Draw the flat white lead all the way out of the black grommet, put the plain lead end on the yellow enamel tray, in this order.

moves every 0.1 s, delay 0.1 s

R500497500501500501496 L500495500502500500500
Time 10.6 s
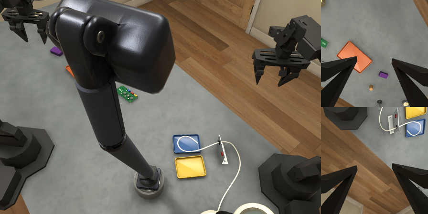C552 R586643385500600499401500511066 L387644438500600499401500511066

R497502497501494501500
R491509492501485501492
R485518487501475500500
R480523483502467501495
R477525480503463501500
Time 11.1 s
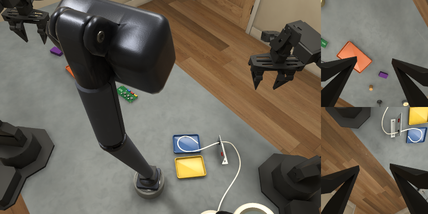C552 R584648383501600498400501495053 L387644438500600499401500511066

R476525478503460501495
R476526477503460501500
R477527476502460501496
R478527476502460502500
R479526477502460502495
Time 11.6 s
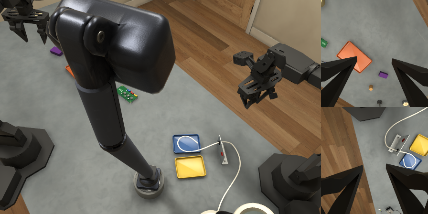C552 R575659375501600499417501444044 L387645438500600499401500511066

R480524479502460502500
R480522481502460502500
R481522483502462501500
R482524484501465501500
R483531485501466500500
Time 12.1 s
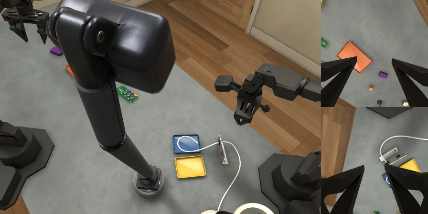C552 R567669368500600501458501409039 L387645438500600499401500511066

R482537485500466500497
R484538486500467500500
R487534487500471500500
R492525490500479500500
R496515494500488500500
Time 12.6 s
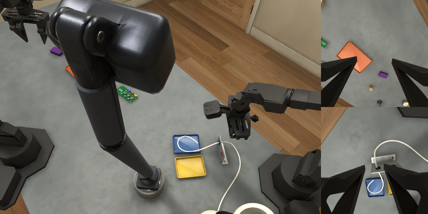C552 R561682363499600501500501400036 L387645438500600499401500511066

R498507497
hold
R499502499500499500497
R500507500
R501516501500499500496
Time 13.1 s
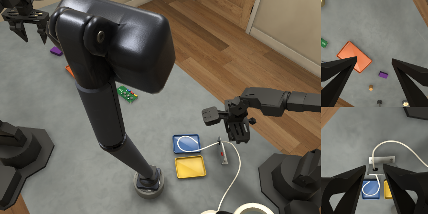C552 R561684362500600501507501400033 L387645438500600499401500511066

R501526502
R502534502
R502535503
R502531502
R502522502
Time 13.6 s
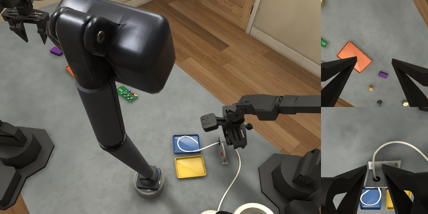C552 R561694362500600501508501400029 L387645438500600499401500511066

R501513501500500500497
hold
R501503500500500500475
R501502500
hold
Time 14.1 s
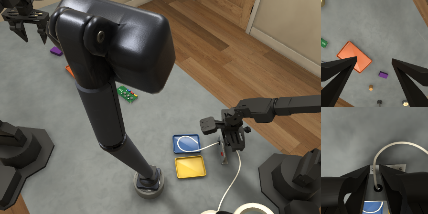C552 R561698363500600501508501400012 L387645438500600499401500511066

hold
hold
hold
R511501498500505500500
R521502495500511500500
R532500493500517501500
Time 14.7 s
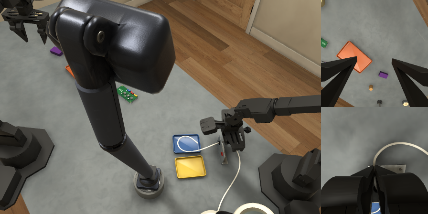C552 R562699362500600501507501400000 L387645438500600499401500511066

R537496493502521502500
R540495492502523502500
R541496491502523502500
R537497491501520501500
R531498492501516501500
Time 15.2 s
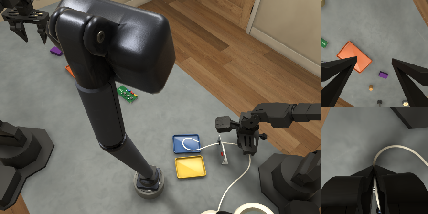C552 R576700359500600500481501402000 L387645438500600499401500511066

R520498494
R511498497501506501500
hold
hold
hold
